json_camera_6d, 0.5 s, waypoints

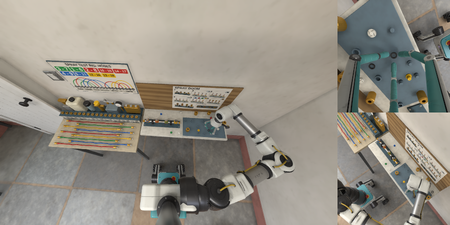R 354 147 1003, 1 47 88, -90 39 -21, 27, tips 0 -20 200, 17 10 200, -17 10 200. Base. Camera 981, -1 -47 -88
{"arm": {"position": [0.354, 0.147, 1.003], "rotation": [0.445, 0.788, -0.426, -0.896, 0.394, -0.207], "gripper": 0.027, "thumb": [0.000, -0.020, 0.200], "index": [0.017, 0.010, 0.200], "middle": [-0.017, 0.010, 0.200]}, "base": [0.000, 0.000, 0.000]}

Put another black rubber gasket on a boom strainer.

{"arm": {"position": [0.354, 0.157, 1.021], "rotation": [0.445, 0.788, -0.426, -0.896, 0.394, -0.207], "gripper": 0.027, "thumb": [0.000, -0.020, 0.200], "index": [0.018, 0.010, 0.200], "middle": [-0.017, 0.011, 0.199]}, "base": [0.000, -0.001, 0.000]}
